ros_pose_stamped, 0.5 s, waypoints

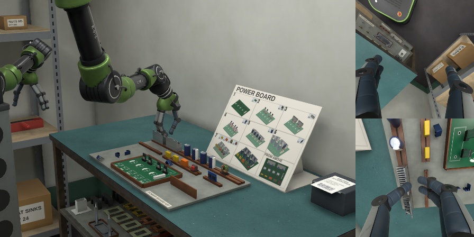R 602 -93 99, -1 0 -100, -97 25 1, 12, tips 0 -15 145, 12 14 146, -12 15 147. L 324 412 175, 0 0 -100, -35 94 0, 126, tips 0 75 145, 12 -74 147, -12 -74 147. Base. Camera -685 -1256 654, 73 63 -28, 65 -76 0
right_pose: {position: {x: 0.6022, y: -0.0930, z: 0.0992}, orientation: {x: 0.613, y: -0.790, z: -0.003, w: 0.005}}
right_gripper: {position: 0.0123}
right_thumb: {thumb_x: 0.0000, thumb_y: -0.0151, thumb_z: 0.1454}
right_index: {index_x: 0.0115, index_y: 0.0141, index_z: 0.1463}
right_middle: {middle_x: -0.0115, middle_y: 0.0146, middle_z: 0.1469}
left_pose: {position: {x: 0.3244, y: 0.4121, z: 0.1748}, orientation: {x: -0.175, y: 0.985, z: 0.000, w: 0.001}}
left_gripper: {position: 0.1261}
left_thumb: {thumb_x: 0.0000, thumb_y: 0.0752, thumb_z: 0.1454}
left_index: {index_x: 0.0115, index_y: -0.0741, index_z: 0.1465}
left_middle: {middle_x: -0.0115, middle_y: -0.0741, middle_z: 0.1465}
base: {forward: 0.0000, left: 0.0000, turn_left: 0.000}

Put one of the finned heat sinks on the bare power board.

right_pose: {position: {x: 0.6257, y: -0.0905, z: 0.0890}, orientation: {x: 0.616, y: -0.788, z: 0.001, w: 0.001}}
right_gripper: {position: 0.0126}
right_index: {index_x: 0.0115, index_y: 0.0142, index_z: 0.1462}
right_middle: {middle_x: -0.0115, middle_y: 0.0147, middle_z: 0.1469}
left_pose: {position: {x: 0.3237, y: 0.4120, z: 0.1749}, orientation: {x: -0.175, y: 0.984, z: 0.000, w: 0.001}}
base: {forward: 0.0000, left: 0.0000, turn_left: 0.001}
